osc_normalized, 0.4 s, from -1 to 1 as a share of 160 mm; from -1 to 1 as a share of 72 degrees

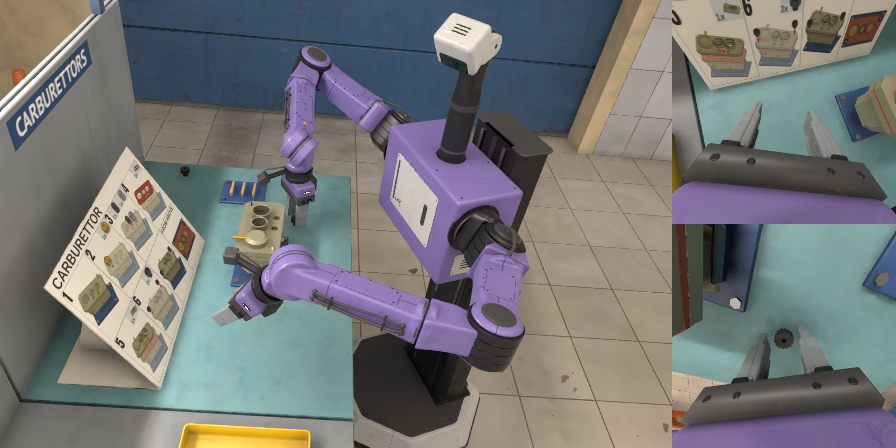R 364 -158 29, 0 0 -100, 15 -99 0, 42. L 606 172 113, 44 -47 -77, -73 -68 0, 60. Base. Camera 737 890 929, -33 -70 -64, -93 36 8

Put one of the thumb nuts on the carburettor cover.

[0.001, 0.000, -0.002, -0.002, 0.001, -0.002, 0.65, 0.000, 0.000, 0.000, 0.000, 0.000, 0.000, -0.28, 0.000, 0.000, 0.000]
